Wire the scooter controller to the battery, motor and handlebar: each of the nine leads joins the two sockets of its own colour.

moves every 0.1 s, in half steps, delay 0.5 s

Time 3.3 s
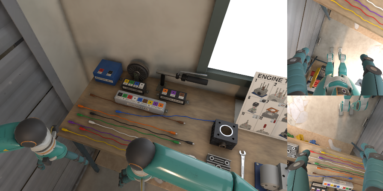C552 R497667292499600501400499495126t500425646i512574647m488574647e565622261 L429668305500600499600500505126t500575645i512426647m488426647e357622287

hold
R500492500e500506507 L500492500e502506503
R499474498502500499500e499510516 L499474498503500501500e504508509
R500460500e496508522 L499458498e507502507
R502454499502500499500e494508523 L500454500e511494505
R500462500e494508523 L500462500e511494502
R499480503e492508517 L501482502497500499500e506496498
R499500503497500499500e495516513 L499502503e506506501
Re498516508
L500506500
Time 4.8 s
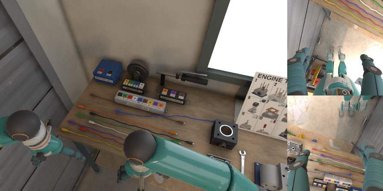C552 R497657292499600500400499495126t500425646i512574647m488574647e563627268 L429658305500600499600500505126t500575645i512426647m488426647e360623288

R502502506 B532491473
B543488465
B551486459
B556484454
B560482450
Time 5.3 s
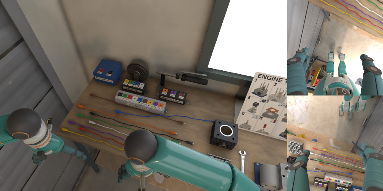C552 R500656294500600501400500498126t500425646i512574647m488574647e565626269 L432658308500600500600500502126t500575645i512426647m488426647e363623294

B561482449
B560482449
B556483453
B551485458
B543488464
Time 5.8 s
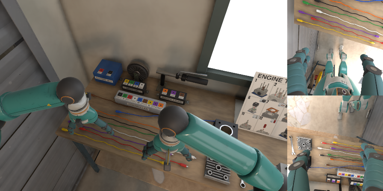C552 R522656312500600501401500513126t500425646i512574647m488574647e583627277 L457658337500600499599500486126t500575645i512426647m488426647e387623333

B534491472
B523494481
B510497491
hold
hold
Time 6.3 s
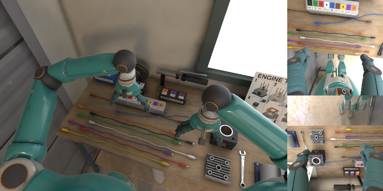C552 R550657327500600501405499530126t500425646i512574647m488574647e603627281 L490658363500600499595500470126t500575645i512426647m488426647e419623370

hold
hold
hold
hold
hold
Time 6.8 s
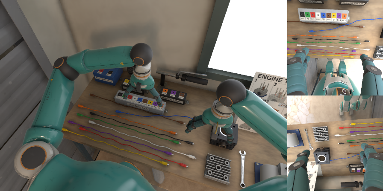C552 R555656328500600501406499534126t500425646i512574647m488574647e607627281 L497658366500600499594500466126t500575645i512426647m488426647e427623377

R509504513t500506500i500494500m500494500e499496498 L488506508t500494500i500506500m500506500e483494500
R519508528497496499500t500512500i500488500m500488500e497490499 L480512516501498502500t500488500i500512500m500512500e472484498
R520508530492488498500t500511500i500489500m500489500e495488511 L476512519505494504500t500488500i500512500m500512500e475478495
R518508526488480496500t500510499i500490499m500490499e490490521 L480510516509490506500t500490500i500511500m500511500e484476494
R519508528485474496500t500507500i500489500m500489500e488488528 L479512515511488509500t500493500i500511500m500511500e490472492
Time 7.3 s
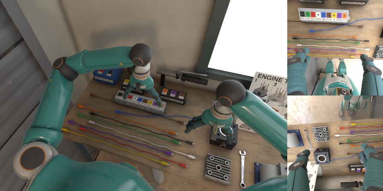C552 R555656329500600501406499534126t500425646i512574647m488574647e607627281 L497658367500600499594500466126t500575645i512426647m488426647e427623377

R522508531482470495500t500506500i500489500m500489500e484482533 L477514516512486511500t500495500i500511500m500511500e492470491
R520510532481468494500t500505500i500488500m500488500e481480535 L476514519512484511500t500495500i500511500m500511500e492468491
R520512532481468494500t500506500i500489500m500489500e479478536 L476516519512484511500t500494500i500511500m500511500e494470492
R520512532481470494500t500507500i500489500m500489500 L476516519514486513500t500492500i500511500m500511500e498472489
R522510531482470495500t500508500i500488500m500488500 L478516518512486511500t500492500i500511500m500511500e500480493
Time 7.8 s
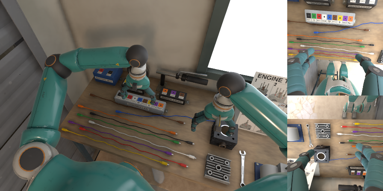C552 R561659336502600492402504520100t500440646i512558647m488558647e605624285 L491661371495600505596506473100t500560646i512442647m488442647e421617376

R522514531481468496500t500509500i500488500m500488500 L478518518512484511500t500491500i500512500m500512500
R520512532479468495500t500509500i500488500m500488500 L478516518515486511500t500491500i500512500m500512500
R520512532481470494500t500509500i500488500m500488500 L479518515514486513500t500491500i500512500m500512500e506480491
R519510531482470495500t500509500i500488500m500488500e464458529 L477518516512484511500t500491500i500513500m500513500e508478490
R520512530482468495500t500511500i500487500m500487500e460462530 L477518516512484511500t500489500i500513500m500513500e508492497
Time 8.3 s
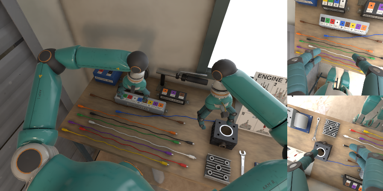C552 R567662344512596476401510489074t500449646i512541647m488541647e600621296 L485666376483597515597519488074t500550646i512459647m488459647e420610373

R519510531484468494500t500512500i500494500m500494500e461468532 L480516516514486510500t500488500i500506500m500506500e509492496
R520518530481468494500t500512500i500495500m500495500e461482534 L480524516512486511500t500487499i500505499m500505499e511488495
R519514531482468495500t500513500e458480534 L481520518512486511500t500487499e515488494
R520518530482468495500t500504499i500495499m500495499e454482536 L480522516514484513500t500496499i500505499m500505499
R519516531482468495500t500514495i500488496m500488496e455486533 L481522515514484513500t500487495i500513496m500513496e520496498
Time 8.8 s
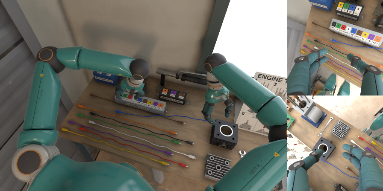C552 R573665353525590464409509459043t500463646i512523647m488523647e590612305 L478670381470592524595530505043t500537646i512477647m488477647e421607372

R518516529481470494500t500503499i500498499m500498499e455492533 L481524515512486511500t500498500i500500501m500500501e523490494
R519516528481470494500t500511497i500494498m500494498e461500532 L483524514512486511500t500489497i500505498m500505498e521496495
R519518528481468494500t500498502i500506502m500506502e472516529 L482526512512486511500t500502503i500494502m500494502
R519518528482468495500e477518526 L483526514512486511500t500501502
R518520526481468496500 L483526514514484510500e524506500
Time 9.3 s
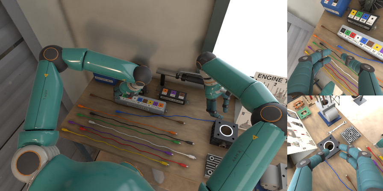C552 R579669361541581459426503433020t500478645i512515646m488515646e579607315 L472676386456585530590538523020t500522644i512485646m488485646e426605371

R518524526479468495500 L485530513514484513500e534502496
R516522527481468494500 L486526512514486513500e532506497
R517526525482468495500 L486532512512486511500e530518501
R517524525482468495500 L486532512512486511500
R516524523481470494500 L488530511512486511500
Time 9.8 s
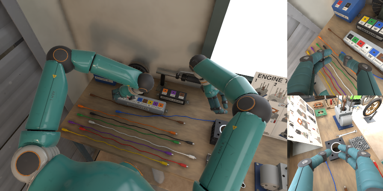C552 R584674368557571459449492415018t500481645i512517646m488517646e570611323 L467683390444576533581543540018t500519646i512483646m488483646e432607371

R515526521481470494500 L490530510514484510500
R515532519482468495500 L491534508514484510500
R512532518482468495500 L493534507514486513500
R511532516481470494500 L493534505512486511500
R511532512482472495500 L496532505511486509500
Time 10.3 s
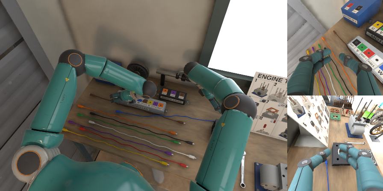C552 R589680375572561466475478406020t500481645i512518647m488518647e566617328 L463691393431565533570546555019t500519646i512482647m488482647e440611371

R507532510485474496500 L496530505510488510500
R505536507491482497500 L497534502507492507500
R503536505494492499500 L498534501
R502522503 L500522500
hold
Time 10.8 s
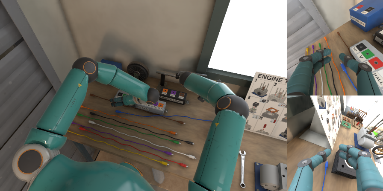C552 R593689380583552478500461408020t500481645i512518647m488518647e565622330 L461700395421554530556544570019t500519646i512482647m488482647e448621372

hold
hold
L505512494500502500500t500499500i500501500m500501500
L510524490500504500500t500495498i500503499m500503499
L514534488500506500500t500499500i500501500m500501500
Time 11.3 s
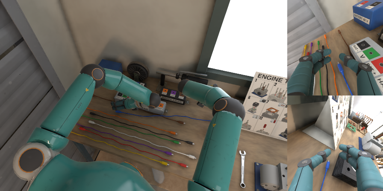C552 R594696381585550483507456410020t500481645i512518647m488518647e565626331 L460706396418550529552543574019t500519646i512482647m488482647e451627372

L510538490500506500500t500496499i500503499m500503499
L507538493500506500500t500493498i500505499m500505499
L505534497t500501500i500500501m500500501
L502530499500502500500t500503501i500499501m500499501
L500522500
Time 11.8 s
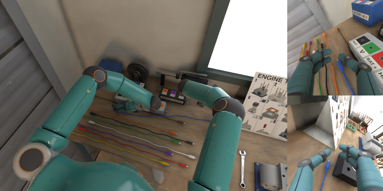C552 R594696381585550483507457410020t500481645i512518647m488518647e565626331 L462710394419550531554543572015t500516645i512484646m488484646e454630371

L500512500
R500502500
Lt500505502
Lt500506502
Lt500501502i500504500m500504500
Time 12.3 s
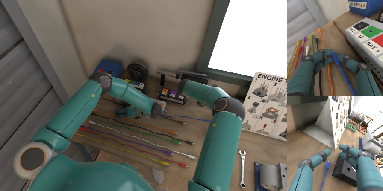C552 R594695381585550483507457410020t500481645i512518647m488518647e565626331 L463718393420550534556543571012t500514644i512485647m488485647e456637371

L498510497t500499502i500505500m500505500
L498514497i500505500m500505500
L498516497t500503502i500506500m500501500
L497516495497500499500t500504501i500505500m500501499
L497518495i500506500
Lt500498499i500504498m500508497
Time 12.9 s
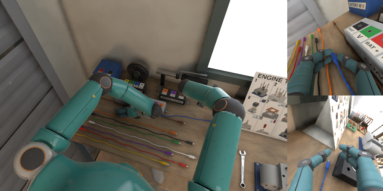C552 R594696381585550483507457410020t500481645i512518647m488518647e565626331 L464719393420550534557542571009t500512644i512486647m488486647e457637371

Lt500488495i500511494m500516494
Lt500479489i500517490m500524489
Lt500477487i500517490m500526488
Li500514492
Lt500481488
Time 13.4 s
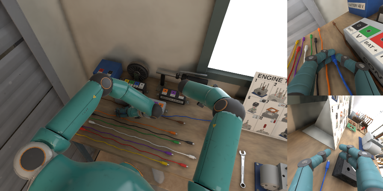C552 R594696381585550483507457410020t500481645i512518647m488518647e565626331 L464719394420549535556542571003t500509643i512494647m488484647e457638370

Lm500527488
L497512492
L497502492
L497488495
R498498501 L496470498
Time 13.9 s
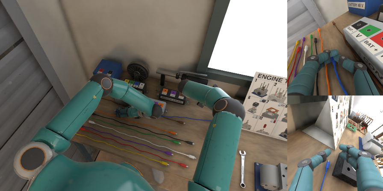C552 R594696381585550483507457410020t500481645i512518647m488518647e565626331 L464719394420549534556543570000t500504642i512500643m488485647e457638370

R496498501 L497452499t500483490i500512493m500525488
R488500501500498500500 L494440499t500489494i500507496m500520491
R480504502 L488436501t500494498i500503499m500516494
R462508504500496500500 L473446504t500495498i500502499m500515494
R446516506500496500500 L457464505
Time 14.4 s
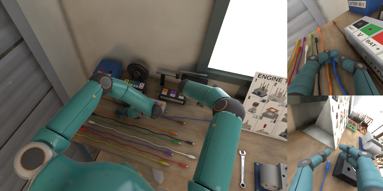C552 R594696381585550483507457410020t500481645i512518647m488518647e565626331 L463718393420550534557543570000t500504641i512500643m488485648e456635371

R446524506500496500500 L451482507t500493496i500504498
R456530506 L455494505
R473532504500498500500 L463500503e473486504
R488530501500498500500 L472500502e484490501
R496518501 L486500500
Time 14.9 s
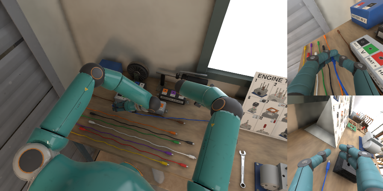C552 R587697382585550485509457410020t500481645i512518647m488518647e561627333 L459703393420550534557543570000t500505643i512499644m488485648e448623372

hold
L498502501
R500500500
hold
hold
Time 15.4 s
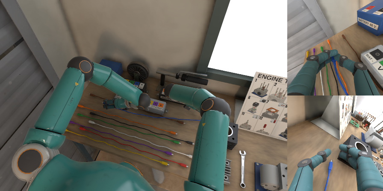C552 R579704383586550487511457410020t500481645i512518647m488518647e556632335 L449701394420550534557543570000t500505642i512499644m488485648e441619373

R489512495500498500500t500501500i500499500m500499500
R479524490500496500500t500507498i500494498m500494498
R474534491500496500500t500502499i500498499m500498499
R477540491500496500500t500507497i500494498m500494498
R483544492500496500500t500500501i500500501m500500501
R488540496t500505499i500496499m500496499
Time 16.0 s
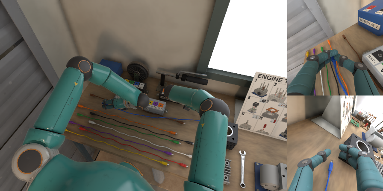C552 R578705383586550487512457411020t500481645i512518647m488518647e556633335 L448701394420550534557543570000t500505642i512499644m488485648e441619373

R493534497t500508497i500494498m500494498
R497526499t500496502i500503501m500503501
R500514500
R500508500t500491504m500505502
Rt500492503
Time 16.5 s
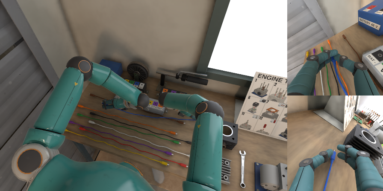C552 R572716381586550490515457411010t500486644i512513646m488513646e553639337 L449701394420550534557543570000t500505642i512499644m488485648e441620373

Rt500491503m500501500
Rt500498503i500496500m500496500
R502510499t500500502i500495500m500495500
R502514499t500501502m500495500
R503516498t500497502i500495500m500500499
R503518498498500501500i500495500m500499499
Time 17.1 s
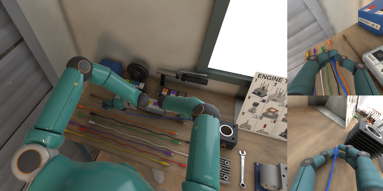C552 R572718381586550490514457411010t500489643i512516646m488516647e552642337 L448701394420550534557543570000t500505642i512499644m488485648e441620373

Ri500495500
R504518495i500495500m500498499
Rt500501500i500497498m500494498
Rt500512494i500490494m500485494
Rt500520488i500483490m500477490
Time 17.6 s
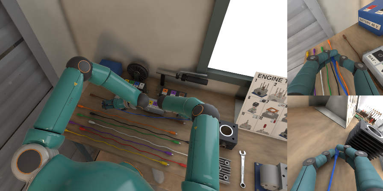C552 R572719381587549491514458410003t500493644i512509647m488517647e552643337 L448701394420550534557543570000t500505642i512499644m488485648e441620373

Rt500521487i500483490m500475489
Rt500519488i500485492
Rt500518489m500476490
R501512494 L503496501
R497494495e500484500 L506484501
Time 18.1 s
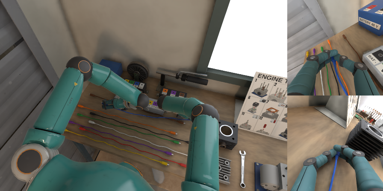C552 R572719381587549491514457411000t500496642i512502644m488516646e552643337 L448702394420550534557543570000t500505642i512499644m488485648e441620374

R492472498502502506500m500475489e504466499 L507468503502498496500
R488450504508506512500 L509458506503492486500
R483440504511510519500t500513493i500490495m500479491 L510456510504486478500
R480436506513512523500t500508497i500495498m500484494 L511456516506482474500
R478436508513514525500t500504499i500498499m500487495 L513454523507482471500
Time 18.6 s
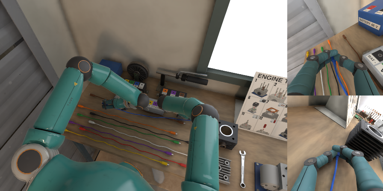C552 R572719381586550490515456411000t500497641i512501643m488516647e552642337 L449700394420550534556543570000t500505642i512499644m488485648e441619373

R475436510514514527500 L512456528506482469500
R471436510515514526500t500507497i500496498 L510458532506480469500
R468438510515516526500e513454484 L509460535507480471500
R466440511514516527500 L510462539507482471500
R463442513514514527500 L510466539506482469500
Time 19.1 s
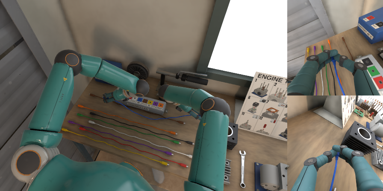C552 R567704382576564488513468406000t500496643i512502644m488516647e558628334 L452688398428564526554529579000t500505642i512499644m488485648e432610372

R459448514514514527500 L508470540506480469500
R455450516515514526500 L511470544508480470500
R453456516515514526500 L512472545508480470500
R449460518514514524500 L512476545507482471500
R445466519513514525500e493486497 L510478546506482469500
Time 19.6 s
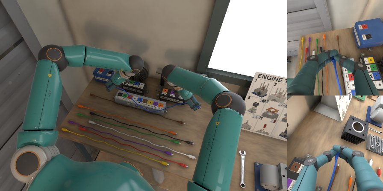C552 R557687386555583490506484401000t500495643i512502644m488516647e562617330 L456678408445581518544510589000t500505642i512499644m488485648e422605371

R440472519514514527500e493488500 L511482548506482469500
R440478519515514526500e498492497 L513486547508480470500
R439484520515514526500e496496501 L517490546508480470500
R437492521514514527500 L522496546506482469500
R437500521514514527500 L527504542506482469500
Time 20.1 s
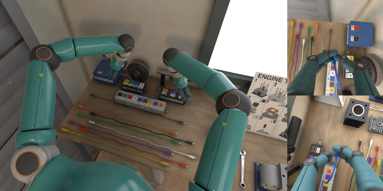C552 R543675390533594496494498400000t500495643i512502644m488516647e562612328 L460671420467593515527494596000t500505642i512499644m488485648e416605371

R436506520515514526500 L532512536508480470500
R438510519515514526500 L534522525508480470500
R438516519515514526500e502510503 L536528517508482470500
R438522519515514526500 L536536509507482471500e483514504
R440528519515514526500 L534540503506480469500e478514503
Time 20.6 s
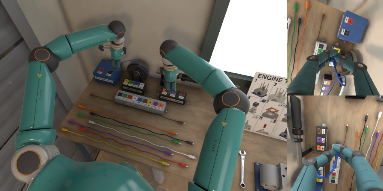C552 R526672397509599507480509402000t500495643i512502644m488516647e561612329 L466669432492598517505484599000t500505642i512499644m488485648e414609372

R445534519516514527500 L532542500507480468500e468514500
R448544516514514527500t500508496i500495497m500485494 L527546496507482468500
R454544515515514526500t500511494i500492496m500483493 L524544496508482470500t500491496i500505498m500516494
R457552512515512526500t500507497i500496498m500487495 L519546496507482471500t500492497i500504498m500514495
R468556510512510521500 L515548494505486475500
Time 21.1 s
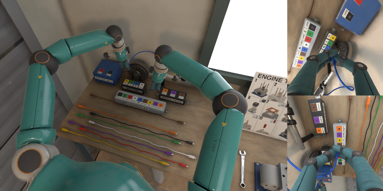C552 R508676402487597522464516408000t500495643i512502644m488516647e561616330 L476677437515596523482479596000t500505642i512499644m488485648e410613374

R476556507507508514500 L512546496503490483500
R483550504506504508500 L508540497502494492500m500515494
R494540502 L503532498
R498522501 L502518499
R500508500
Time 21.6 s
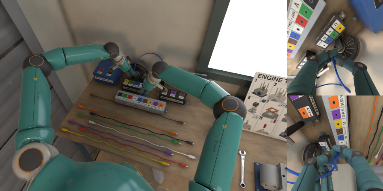C552 R496689406469588536449517415000t500495643i512502644m488516647e565626331 L483690435536587533461482590000t500505643i512499644m488485648e402618374

hold
hold
hold
hold
R497506499497500502500 L499510498
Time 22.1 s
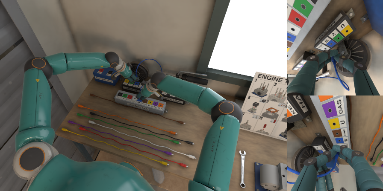C552 R493697407466586539447517417000t500495643i512502644m488516647e565631332 L484696435538586535458483589000t500505643i512499644m488485648e403621375

R496512498 L499520498503500501500
R497518499497502502500 L499526498
R497520499e495506503 L500524500
R500520500e497504502 L500520500
R500514500 L500514500
R500514500 L500514500
R500518500 L500516500
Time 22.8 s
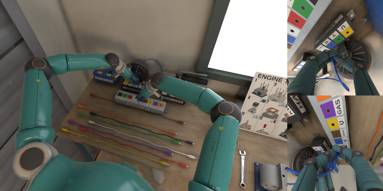C552 R493699407465586538447515417000t500495643i512502644m488516647e564633332 L484699435538586535458482589000t500505643i512499644m488485648e403623375

L500512500
Rt500510495i500494497m500485494 Lt500489494i500506497m500517493
Rt500513493i500492496m500483493 Lt500486493i500508496m500519492
Rt500515492i500489495m500480492 Lt500484491i500510495m500521491
R500508500t500519489i500487493m500477490 L498508501t500481489i500513493m500525489
